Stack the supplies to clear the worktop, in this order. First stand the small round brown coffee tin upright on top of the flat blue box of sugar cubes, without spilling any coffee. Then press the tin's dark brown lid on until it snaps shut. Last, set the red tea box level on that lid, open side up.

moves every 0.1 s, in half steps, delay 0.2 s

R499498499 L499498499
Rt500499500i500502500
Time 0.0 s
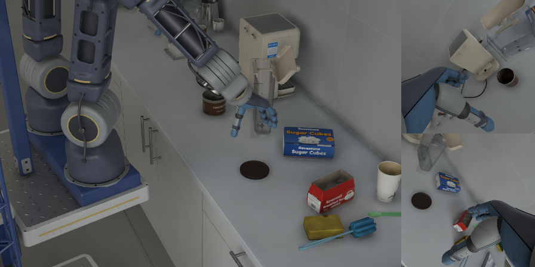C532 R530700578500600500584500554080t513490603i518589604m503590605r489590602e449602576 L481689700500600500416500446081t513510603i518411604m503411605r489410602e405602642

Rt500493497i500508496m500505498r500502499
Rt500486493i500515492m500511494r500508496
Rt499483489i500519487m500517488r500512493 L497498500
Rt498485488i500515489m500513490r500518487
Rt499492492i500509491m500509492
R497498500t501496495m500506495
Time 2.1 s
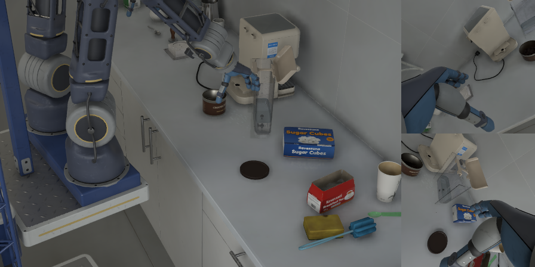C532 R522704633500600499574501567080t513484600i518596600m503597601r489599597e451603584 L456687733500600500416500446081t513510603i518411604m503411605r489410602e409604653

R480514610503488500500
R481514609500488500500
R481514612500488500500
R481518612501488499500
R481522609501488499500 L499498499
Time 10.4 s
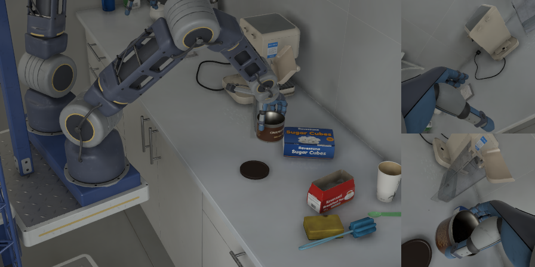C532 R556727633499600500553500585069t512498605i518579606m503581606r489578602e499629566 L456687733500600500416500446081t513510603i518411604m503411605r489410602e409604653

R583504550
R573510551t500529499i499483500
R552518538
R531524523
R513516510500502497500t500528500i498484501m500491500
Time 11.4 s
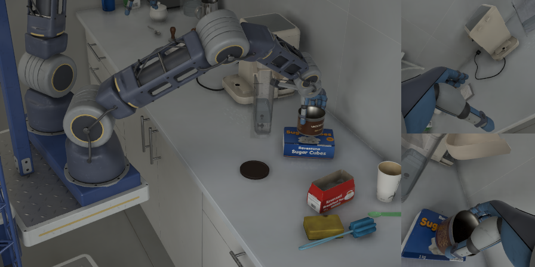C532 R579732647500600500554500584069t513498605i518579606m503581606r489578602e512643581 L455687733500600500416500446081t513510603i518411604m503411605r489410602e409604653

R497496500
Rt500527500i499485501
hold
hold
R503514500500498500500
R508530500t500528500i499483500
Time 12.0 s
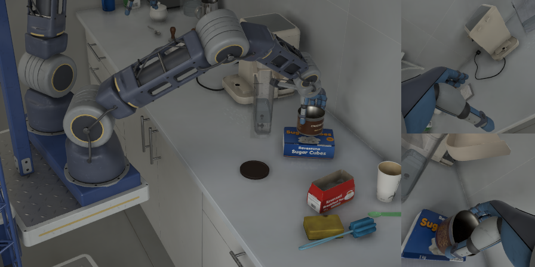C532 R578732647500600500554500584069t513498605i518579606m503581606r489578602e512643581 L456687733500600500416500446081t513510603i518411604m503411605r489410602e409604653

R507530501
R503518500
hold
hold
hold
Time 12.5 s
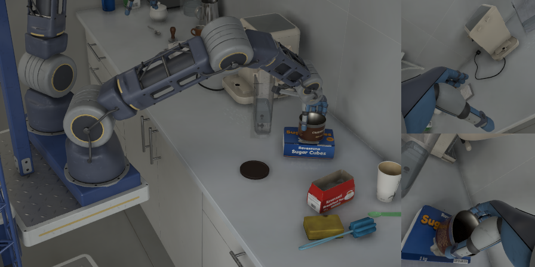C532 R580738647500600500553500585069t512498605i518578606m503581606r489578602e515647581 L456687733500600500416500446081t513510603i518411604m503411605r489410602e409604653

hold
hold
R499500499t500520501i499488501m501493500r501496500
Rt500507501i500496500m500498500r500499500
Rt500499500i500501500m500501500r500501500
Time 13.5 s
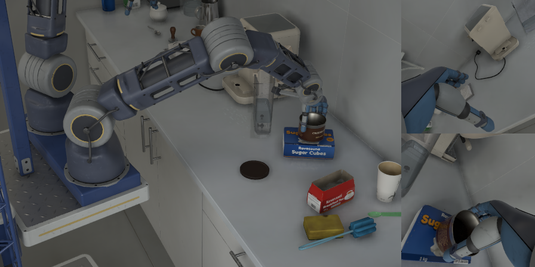C532 R580738647500600500553500585080t513492604i518586605m503588605r489585601e515648581 L456687733500600500416500446081t513510603i518411604m503411605r489410602e409604653

Rt500496497i500503498
hold
Rt501501501
Rt501501500
hold
hold
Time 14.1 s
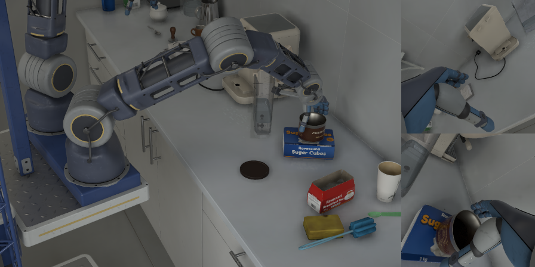C532 R580738647500600500553500585080t513481598i518598599m503599601r489598597e515648581 L456687733500600500416500446081t513510603i518411604m503411605r489410602e409604653

Rt499500500
hold
R500494500
R499476499
R496458499
R486448491501502501500
R472450483
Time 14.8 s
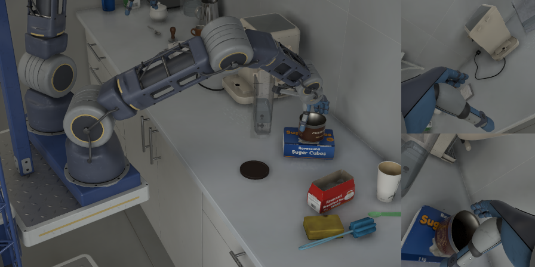C532 R580734647500600500553500585080t512481598i518598599m503599601r489598597e513645581 L456687733500600500416500446081t513510603i518411604m503411605r489410602e409604653

R448462467503504500500
R427480454504508501500
R415496446506508503500
R413508443506508503500
R411516444506510503500
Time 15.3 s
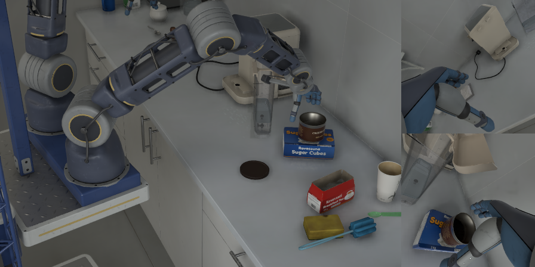C532 R567726639500600502557498582080t512481598i518598599m503599601r489598597e503632571 L455687733500600500416500446081t513510603i518411604m503411605r489410602e409604653

R413522446506510503500
R418534449506510503500
R425548453506508503500
R441564463506506503500
R459572473504506501500
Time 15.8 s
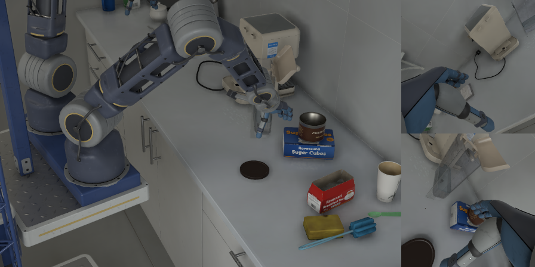C532 R543734624498600508564495576080t512481598i518598599m503599601r489598597e496629556 L456687733500600500416500446081t513510603i518411604m503411605r489410602e409604653

R476564484501504501500
R489548494501502501500
R496526499
hold
hold
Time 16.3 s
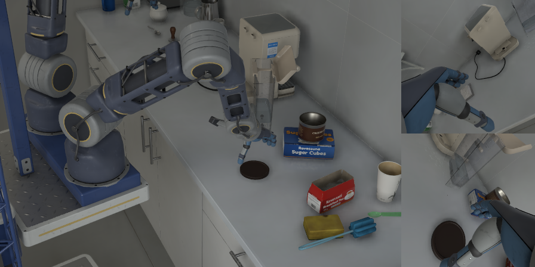C532 R537749621497599511567494574080t512481598i518598599m503599601r489598597e503639551 L456687733500600500416500446081t513510603i518411604m503411605r489410602e409604653

R499498499
R499500499
R499514499
R499530499
R500540500
R500542500
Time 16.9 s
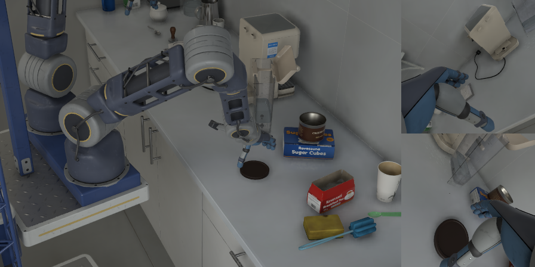C532 R537752620497599511567494574080t512481598i518598599m503599601r489598597e505642551 L456687733500600500416500446081t513510603i518411604m503411605r489410602e409604653

R499534499
R499522499
R499510499
hold
hold
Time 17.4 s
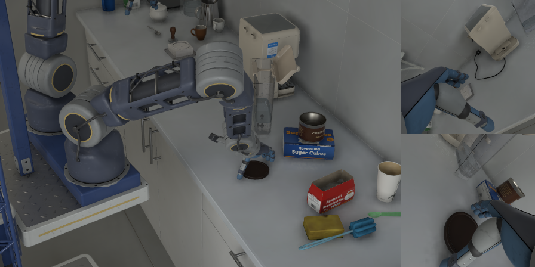C532 R538760620497599511567494574080t512481598i518598599m503599601r489598597e510648551 L456687733500600500416500446081t513510603i518411604m503411605r489410602e409604653

Rt500504503i500494504m500493504r500495503
Rt500511506i500489507m500487505r500489505
Ri500488506m500487504
Rt500514505i500486504m500486502r500490503
Rt500517503i500488501m500488501r500492501
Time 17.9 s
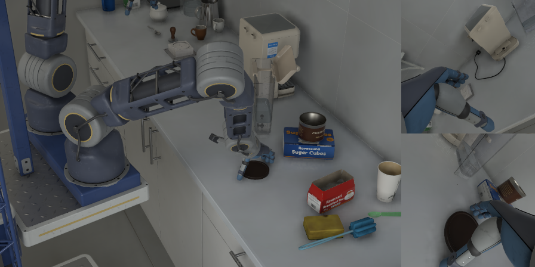C532 R538760620497599510567494574080t513482600i518592603m503593604r489592601e510648551 L455687733500600500416500446081t513510603i518411604m503411605r489410602e409604653

Rt500515503m500490501
Rr500495500
Rt500499500i500506499m500494500r500495500
hold
Rt500499500i500501501m500499501r500496500
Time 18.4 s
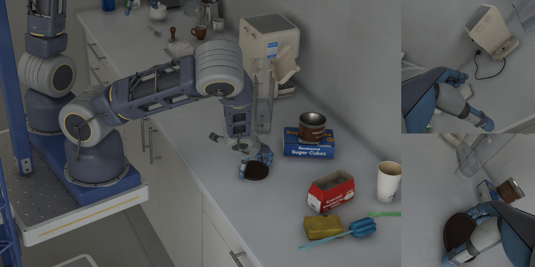C532 R538759620497599510567495574080t513489602i518580605m503583605r489580602e509647552 L456687733500600500416500446081t513510603i518411604m503411605r489410602e409604653

Rt500511503i499489501m500497501r500496500
Rt500524504i499481501m500493501
Rt501534503i499478499m500490500r501495500
Rt501534503i500483499r501495500
Rt501538504i500480498m500487500r501494500
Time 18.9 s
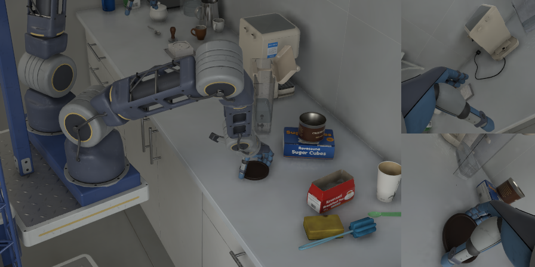C532 R538759620497599510567494574077t513488603i517576606m503580605r489577602e509647551 L456687733500600500416500446081t513510603i518411604m503411605r489410602e409604653

Ri500479498
hold
Rt500538503i499480498
hold
hold
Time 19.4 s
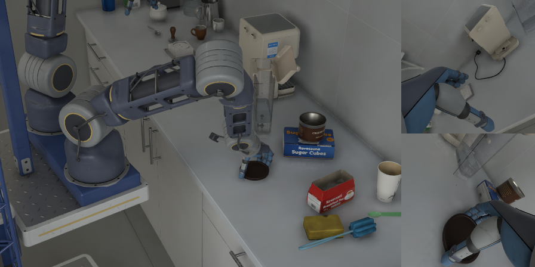C532 R538759620497599510567494574076t513489603i518575606m503579605r489577602e509647551 L456687733500600500416500446081t513510603i518411604m503411605r489410602e409604653

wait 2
R496490499
R497470500
R503440503
R510422504t501532499i499482497m500490498r500495500
R525408517500500500500t501510497i500502501m500500499r500502500
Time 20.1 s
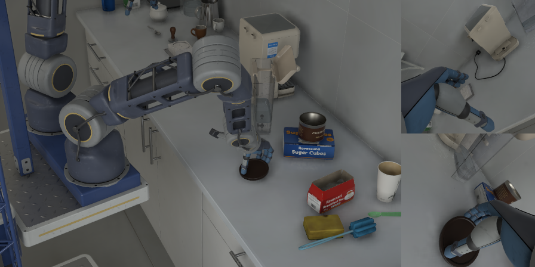C532 R538751621497599510567494574030t513520607i517558604m503569605r490572602e506642552 L456687733500600500416500446081t513510603i518411604m503411605r489410602e409604653

R542404528499498501500t499478498i500521501m500510500r500507500
R556414537m500511501
R541450527
R516482510500498500500i500505500
hold
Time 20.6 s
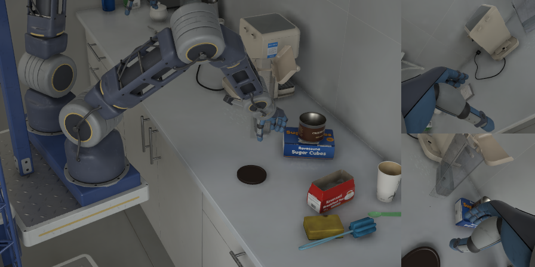C532 R548732627496599510566496575059t512505605i517576605m503577605r490578602e498629559 L456687733500600500416500446081t513510603i518411604m503411605r489410602e409604653

hold
R486508489t500498500i500501500m500501500r500501500
R475520477t500487499i500512499m500513500r500510500
R463532463501500501500t501481495i500521493m500520495r500515497
R455542455i500517494m500518495r500515496
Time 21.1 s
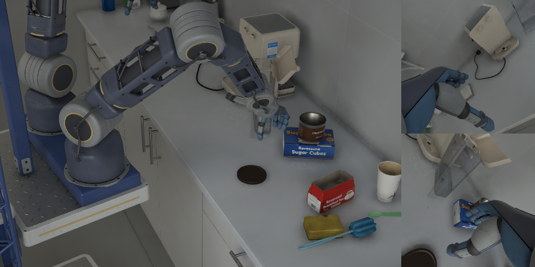C532 R546734625496599510566496575069t512499604i517580606m503580605r490580602e498630556 L456687733500600500416500446081t513510603i518411604m503411605r489410602e409604653

R452550455504500501500t500490495i500509495r500512495
R458554460i500504497
R473550473i500504497
R486540486t500499499i500503497
R493522496i501503497r500501500
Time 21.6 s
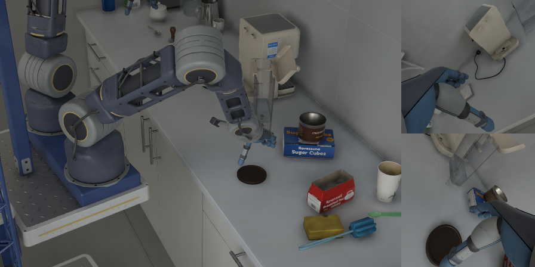C532 R536747615495599512566495575080t512482600i517595602m503598600r490598597e500639545 L455687733500600500416500446081t513510603i518411604m503411605r489410602e409604653

Ri501503497
hold
Ri500503497
Ri500503497
Ri500503497
Ri500503497
Ri500503497
R500500500i500503497
Ri500503497
R499498501i500503497
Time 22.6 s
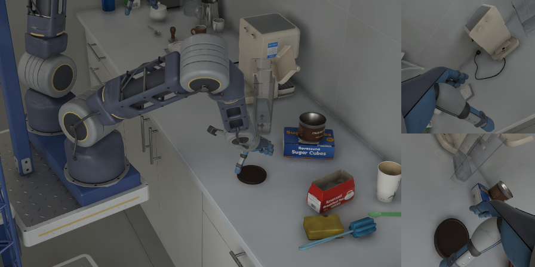C532 R535750615495599512566495575080t513481599i517595602m503598600r490599597e502641544 L456687733500600500416500446081t513510603i518411604m503411605r489410602e409604653

Ri500503497
R499506499i500503497
R497520497i500503497
R497532497i501503497
R499536499i501503497
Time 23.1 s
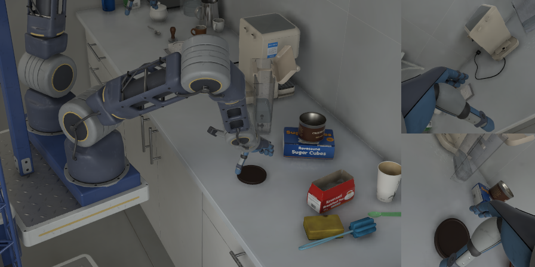C532 R535753615495599512566495575080t513481599i517595602m503598600r490599597e503642544 L456687733500600500416500446081t513510603i518411604m503411605r489410602e409604653

R499534501501500501500i501503497
R497526500i500503497
R499514499i500503497
R499504499i500503497
Ri500503497
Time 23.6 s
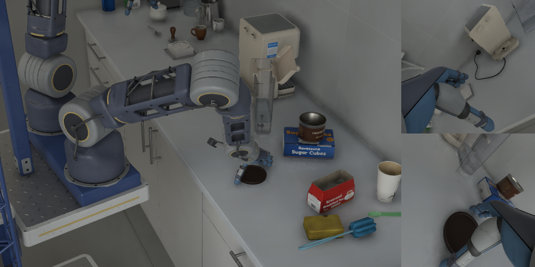C532 R535760615494599512566495575080t513481598i518595602m503598600r490599597e507649544 L456687733500600500416500446081t513510603i518411604m503411605r489410602e409604653

Ri500503497
Ri500503497
Rt500510505i500483504m500488505r500488505
Rt500512506
Rm500489504r500489504
Rt500516504m500488502r500491501
Rt499516503i500498500m500489502
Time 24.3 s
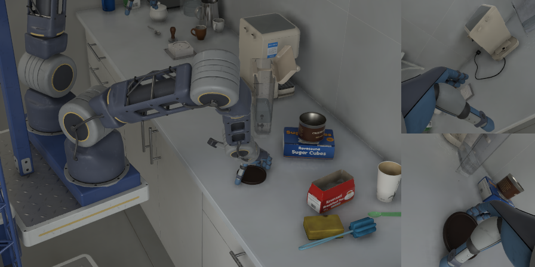C532 R535760615494599512566495575080t513485602i517579606m503592604r490587602e507649544 L455687733500600500416500446081t513510603i518411604m503411605r489410602e409604653

Rt499503501i500501500m500490501r500494500
Rt499501500r500495500
hold
Rm500493501
Ri500501500m500493501
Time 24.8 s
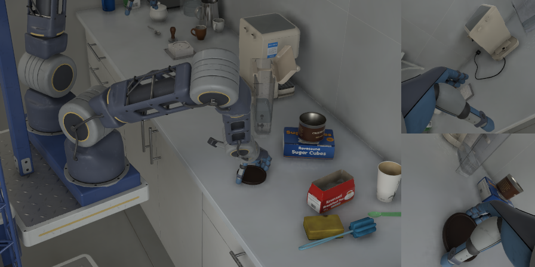C532 R536759615494599512566495575080t513486602i517580606m503586604r490579602e507649544 L456687733500600500416500446081t513510603i518411604m503411605r489410602e409604653

Rt500501500
hold
Rm500493501
Rt499500500i500501500
Rt499506502i500498500m500496501
Rt500518504i500490501m500492501
Rt500530504i500483501m500489501
Rt500534503i500483501m500487501r500494501
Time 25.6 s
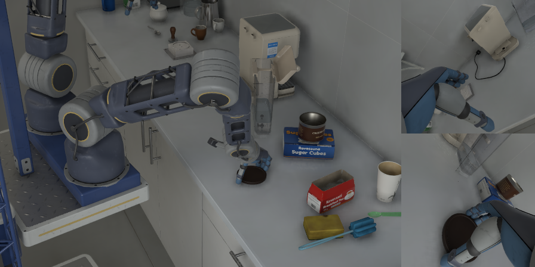C532 R536759615494599512566495575080t513487602i517579606m504586604r490579602e507649544 L456687733500600500416500446081t513510603i518411604m503411605r489410602e409604653

Rt500534503i499480499m500485500
Rt501536503i499478498r500493501
hold
Ri499480498
hold
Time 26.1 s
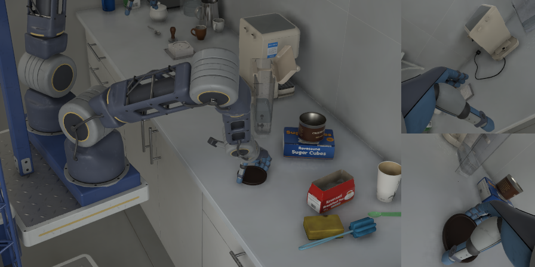C532 R536759615494599512566495575076t513490603i517577605m504581605r489578602e507648544 L456687733500600500416500446081t513510603i518411604m503411605r489410602e409604653

hold
hold
R496506499
hold
R496504499
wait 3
Rt499536503r502495500
hold
hold
R497506497
R497510497
R496510496
R493510496
R493510493
R492510491
hold
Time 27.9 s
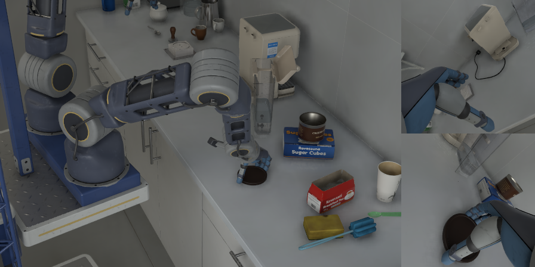C532 R536759615494599512566495575076t513490603i517577605m504581605r490578602e507649544 L456687733500600500416500446081t513510603i518411604m503411605r489410602e409604653

R492510494
hold
Rt499534503i500479499m499488500
hold
R496506496
R497504497
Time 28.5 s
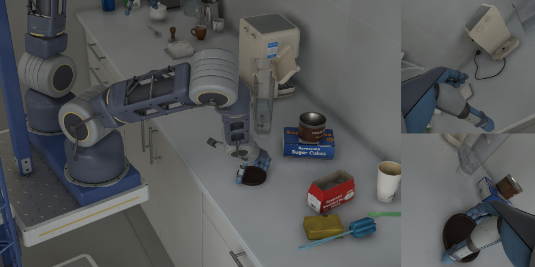C532 R535759614494599512566495575076t513490603i518577605m504581605r490578602e507648544 L456687733500600500416500446081t513510603i518411604m503411605r489410602e409604653

R497500497
R499496499
R499490499
R500484500
R500470500
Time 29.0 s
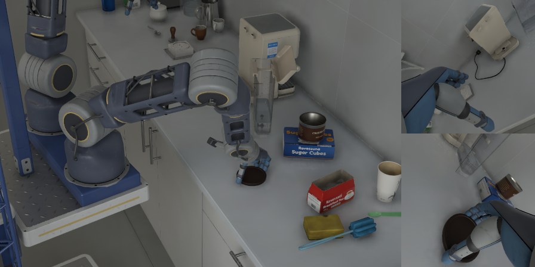C532 R535758614494599512566495575075t513490603i518576605m503580605r490578602e506648543 L456687733500600500416500446081t513510603i518411604m503411605r489410602e409604653

R499456499t501534500i499482498m501489499r499496500
R506436506t502520497i499488498m501492499r499497500
R518418516t501504497i500506501m500502500r499502500
R537414528500498500500t499485499i501511502m500501501r500496500
R549422538t499474500i501520501m500511501r500506500
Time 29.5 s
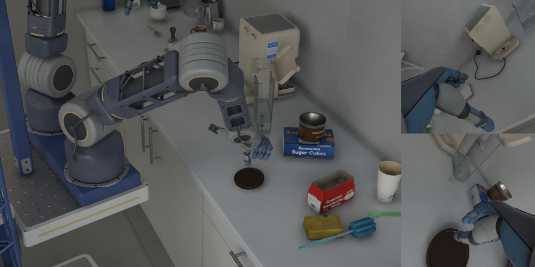C532 R538742617494599512566495575025t514526604i517560605m504568604r490573602e499637545 L455687733500600500416500446081t513510603i518411604m503411605r489410602e409604653

R534452528
R513482510
R500498500i500504500
hold
R499498499t500498500i500503500m500503500r500504500
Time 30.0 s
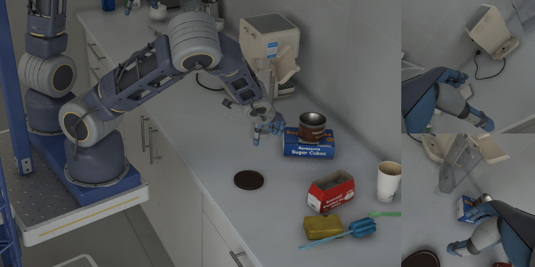C532 R544734621493599512565495576063t513502605i518578605m504577605r490578602e496631550 L456687733500600500416500446081t513510603i518411604m503411605r489410602e409604653

Rt498490499i500505500m500513499r500508499
Rt498490499i500506499m500513499
Rt498491498i500506499m500511499r500506500
Ri500506499m500507500r500504500
Ri500504499m500505500r500504500
Ri500503499m500504500r500504500
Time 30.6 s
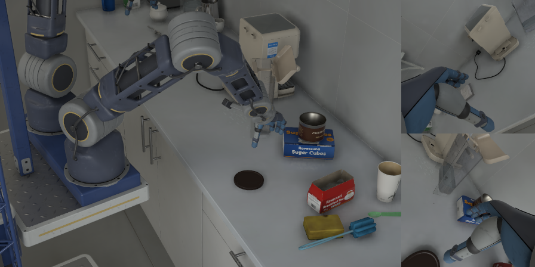C532 R544734621493599512565495576080t511491603i518586605m504592605r490587602e496631550 L455687733500600500416500446081t513510603i518411604m503411605r489410602e409604653

Rt500499500i500504499
Ri500502500
Ri500502500
Ri500503499
hold
hold
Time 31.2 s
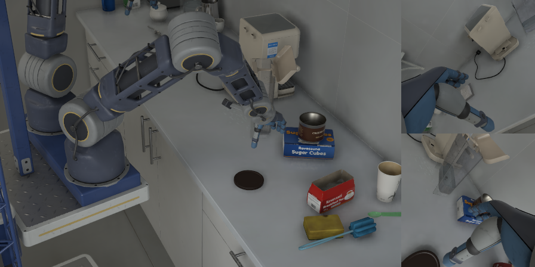C532 R544734621493599512565495576080t511489603i518592603m504595605r490591602e496631550 L456687733500600500416500446081t513510603i518411604m503411605r489410602e409604653

R489510489499500499500
R477524477496500499500
R465538464494500497500
R456546456493500496500
R455554455492498497500
R459556459492498497500
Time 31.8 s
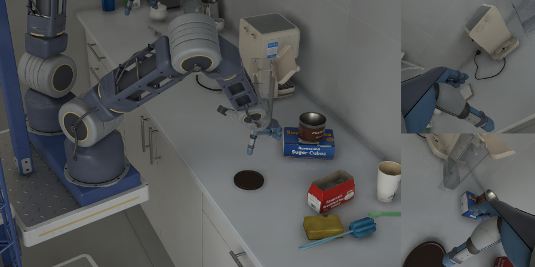C532 R538741614495600508565497576080t511489603i518593603m504595605r490591602e496633548 L456687733500600500416500446081t513510603i518411604m503411605r489410602e409604653

R472550472
R485540484
R493522493499500499500
hold
hold
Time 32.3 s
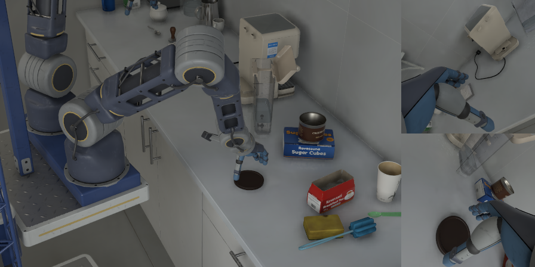C532 R532753608497600504564499576080t511489603i518593603m504595605r490591602e500638546 L456687733500600500416500446081t513510603i518411604m503411605r489410602e409604653

R500498500
R500502500
R500512500
R500522500
R500524500
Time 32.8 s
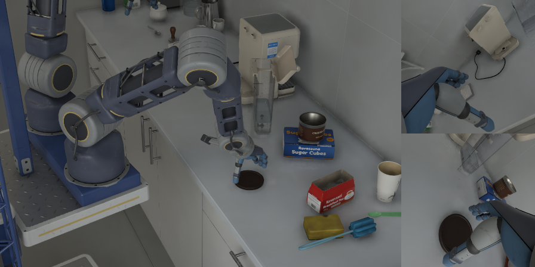C532 R532755608497600504564499576080t511489603i518593603m504595605r490591602e501639546 L456687733500600500416500446081t513510603i518411604m503411605r489410602e409604653

R499520499
R499516499
R499512499
R499506499
R497506500m499500500
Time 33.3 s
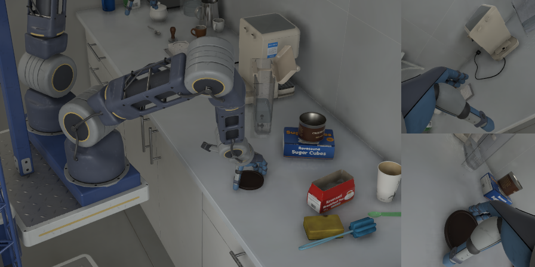C532 R532759608498600504564498576080t511489603i518593603m504596604r490591602e504643546 L455687733500600500416500446081t513510603i518411604m503411605r489410602e409604653

Rt501503501m498500501
Rt502506502
Rt503513503
Rt503515503m498500502
hold
hold
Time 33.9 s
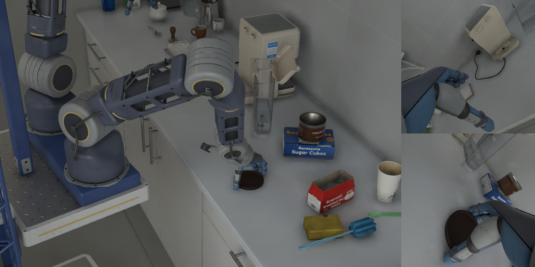C532 R532759608498600504564498577080t512494604i518593603m503596605r490591602e504644546 L455687733500600500416500446081t513510603i518411604m503411605r489410602e409604653

Rm499499500
Rt502509501m500500498
Rm500503497
hold
Rm501499500
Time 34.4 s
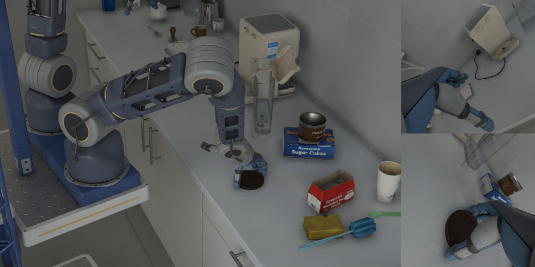C532 R532759608497600503564499577080t512495604i518593603m503597604r490591602e504643546 L456687733500600500416500446081t513510603i518411604m503411605r489410602e409604653

hold
Rm500497502
Rm500495503
Rm500493504
Rm500492504
R497506497500502503500m500491503
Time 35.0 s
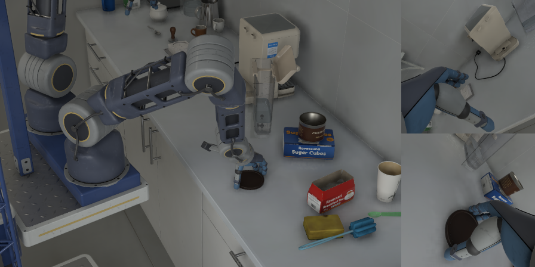C532 R532759608497600503564499577080t512496604i518593603m503597604r490591602e504643547 L456687733500600500416500446081t513510603i518411604m503411605r489410602e409604653

R494508494m500490502
R493508493497500503500m499492502
R492508491m499498499
R492508491m499499499
R492508491m499499499
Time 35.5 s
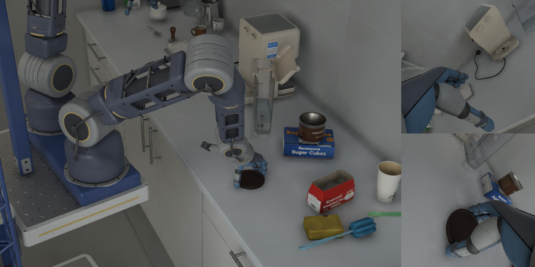C532 R532759607497600502564500577080t513502605i518594602m503597604r490592602e504642547 L456687733500600500416500446081t513510603i518411604m503411605r489410602e409604653

Rm500498499
Rm500496500r500497500
Rm501495501
Rm501495503r499496500
Rm502495504r500495501
R494506497i499500500r500495502
